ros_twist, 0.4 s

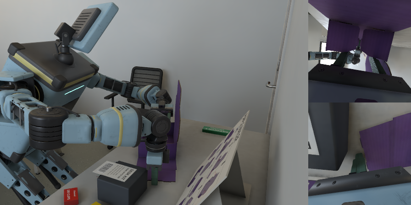R 602 -275 12, 1 0 -100, -13 99 0, 0. L 551 101 75, 10 -94 -31, 100 9 3, 61. Base. Camera 733 -1002 510, -18 94 -29, 98 20 4

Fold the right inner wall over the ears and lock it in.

right_twist: {linear: {x: -0.001, y: 0.021, z: 0.009}, angular: {x: 0.01, y: 0.00, z: 0.06}}
right_gripper: {position: 0.000}
left_twist: {linear: {x: 0.000, y: 0.000, z: 0.000}, angular: {x: 0.00, y: 0.00, z: 0.00}}
left_gripper: {position: 0.063}
cmd_vel: {linear: {x: 0.000, y: 0.000}, angular: {z: 0.000}}
